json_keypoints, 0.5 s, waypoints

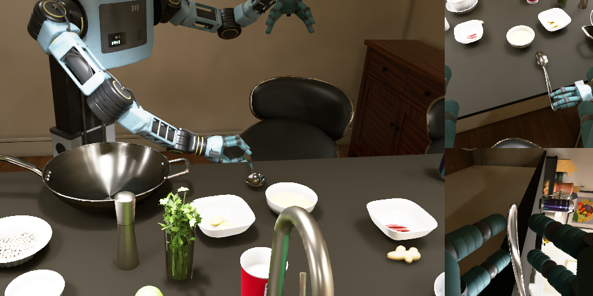R 498 139 2, 77 61 -19, 12 15 98, 18, tips 19 -18 130, 19 16 129, -19 15 130, -19 -16 129. L 523 307 394, 45 -70 -55, -87 -49 -8, 112, tips 19 66 131, 19 -66 131, -19 -66 131, -19 66 131. Camera 1180 -1054 671, -49 76 -43, 83 56 5
{"right": {"points": [406.0, 65.4, 24.9, 495.9, 136.0, -16.3, 500.6, 141.6, 20.9], "thumb": [18.5, -18.4, 130.0], "index": [18.6, 15.8, 129.1], "middle": [-18.6, 15.5, 129.5], "ring": [-18.6, -15.9, 129.3]}, "left": {"points": [468.8, 391.9, 459.6, 465.9, 275.1, 388.2, 580.1, 339.8, 399.3], "thumb": [18.6, 66.1, 131.0], "index": [18.6, -66.2, 131.0], "middle": [-18.6, -66.2, 131.0], "ring": [-18.6, 66.2, 131.0]}}

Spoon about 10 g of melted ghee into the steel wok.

{"right": {"points": [407.7, 66.5, 24.2, 497.9, 137.2, -15.1, 502.1, 142.2, 18.0], "thumb": [18.5, -15.6, 131.2], "index": [18.6, 14.1, 131.1], "middle": [-18.6, 13.3, 131.4], "ring": [-18.6, -13.9, 131.2]}}
